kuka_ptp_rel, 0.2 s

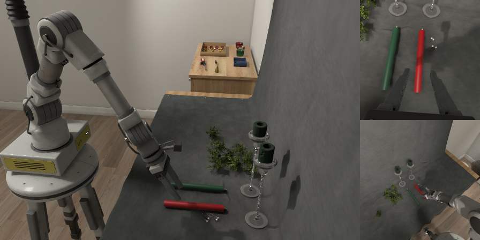R joints 31 32 14 120 47 3 112, 519 -135 74, 47 0 -88, 1 -100 0, 46. Torso joints 265. Camera 625 -811 729, -12 86 -50, 99 14 -1

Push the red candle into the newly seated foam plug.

PTP_REL {A1 -1.53, A2 3.33, A3 -1.35, A4 -1.82, A5 -0.15, A6 -0.07, A7 -0.13}
GRIP(40.5)
